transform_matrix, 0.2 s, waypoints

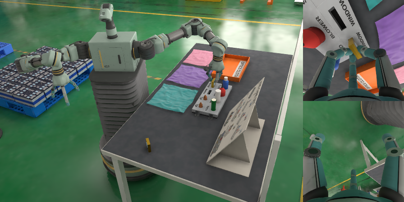R 407 -196 166, 0 0 -100, 0 100 0, 142, tips 0 -82 147, 71 41 147, -71 41 147. L 61 642 71, -4 -7 -100, -31 -95 8, 8, tips 0 18 147, 6 -7 144, -7 -7 143. Base. Camera 1561 570 990, -79 -19 -58, -17 98 -9
right matrix: -1.000 0.000 -0.002 0.407 0.000 1.000 -0.001 -0.196 0.002 -0.001 -1.000 0.166; gripper: 0.142; thumb: 0.000 -0.082 0.147; index: 0.071 0.041 0.147; middle: -0.071 0.041 0.147
left matrix: 0.949 -0.313 -0.038 0.061 -0.315 -0.947 -0.069 0.642 -0.014 0.077 -0.997 0.071; gripper: 0.008; thumb: 0.000 0.018 0.147; index: 0.006 -0.007 0.144; middle: -0.007 -0.007 0.143
base: 0.000 0.000 0.000

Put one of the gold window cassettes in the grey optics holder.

right matrix: -1.000 0.000 -0.001 0.407 0.000 1.000 -0.001 -0.196 0.001 -0.001 -1.000 0.166
left matrix: 0.949 -0.313 -0.038 0.061 -0.315 -0.947 -0.069 0.642 -0.014 0.077 -0.997 0.064; gripper: 0.000; thumb: 0.000 0.006 0.141; index: -0.001 0.001 0.138; middle: 0.001 0.000 0.139
